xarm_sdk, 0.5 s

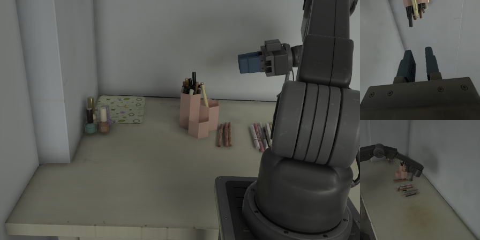R 555 -17 187, 6 98 -20, -100 6 0, 22. Camera -385 164 492, 89 -2 -45, 0 -100 4
arm.set_servo_cartesian([554.9, -17.1, 187.0, -179.8, 78.4, -93.2])
arm.set_gripper_position(194)

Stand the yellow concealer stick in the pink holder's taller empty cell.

arm.set_servo_cartesian([553.9, -22.3, 196.3, -179.9, 78.5, -93.3])
